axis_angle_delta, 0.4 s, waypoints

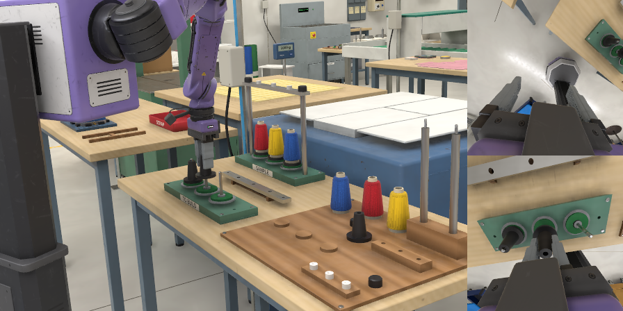R 458 -56 105, -1 0 -100, -42 -91 1, 28. L 360 330 364, 0 0 -100, 0 -100 0, 94. Base. Camera -784 -1088 534, 77 58 -25, 59 -81 -6

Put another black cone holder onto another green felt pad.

right position: 0.0 0.0 -3.4; rotation: 0.09 -0.95 0.29 0.5; gripper: 0.0
left position: 0.1 0.0 0.0
base: 0.0 0.0 0.0
